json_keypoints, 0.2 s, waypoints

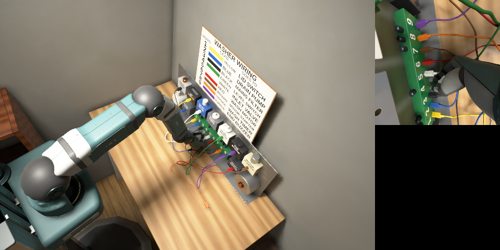R 716 11 69, 89 30 -34, -21 -39 -90, 0, tips 15 35 124, 16 56 126, 7 45 63. Base. Camera 110 -425 1134, 44 40 -80, 73 -68 7
{"arm": {"points": [609.3, -25.5, 109.4, 718.4, 14.4, 77.9, 714.2, 6.6, 59.9], "thumb": [15.0, 35.1, 123.7], "index": [16.1, 55.5, 125.6], "middle": [6.7, 44.8, 62.8]}, "base": [0.0, 0.0, 0.000]}

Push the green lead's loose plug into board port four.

{"arm": {"points": [618.4, -25.3, 110.7, 727.5, 15.0, 79.5, 723.3, 7.0, 61.2], "thumb": [17.7, 59.2, 113.8], "index": [21.1, 29.7, 113.4], "middle": [6.7, 44.4, 63.3]}}
